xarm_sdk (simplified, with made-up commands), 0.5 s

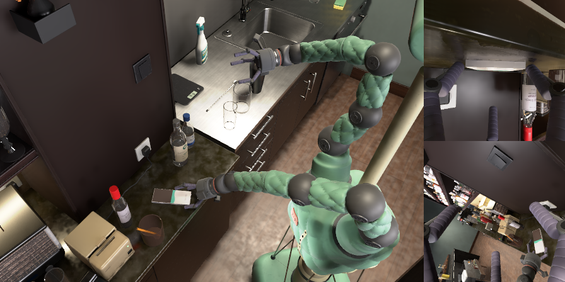R 366 -439 492, 99 8 -7, 4 -90 -44, 102. L 611 -216 30, 82 -22 -53, -3 91 -42, 92. Camera 629 618 1367, -11 -63 -77, -99 17 0
right.set_servo_cartesian([366.1, -438.7, 492.4, -99.2, -63.8, -77.1])
right.set_gripper_position(849)
left.set_servo_cartesian([610.7, -216.1, 30.2, -141.4, 47.5, -147.5])
left.set_gripper_position(763)

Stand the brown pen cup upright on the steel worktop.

right.set_servo_cartesian([407.2, -389.9, 449.9, -118.5, -65.7, -58.3])
right.set_gripper_position(791)
left.set_servo_cartesian([593.0, -179.4, 77.8, -145.6, 45.0, -150.6])
left.set_gripper_position(766)
